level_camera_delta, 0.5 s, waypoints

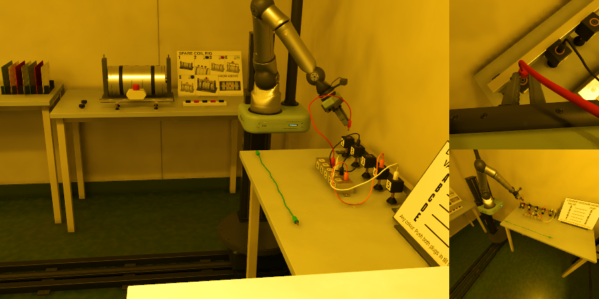R 506 568 1853, 58 77 -27, -46 3 -89, 13. Base. Camera 1545, 1 35 94, 100 -2 0

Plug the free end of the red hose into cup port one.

R504519507500500500487 B500500500
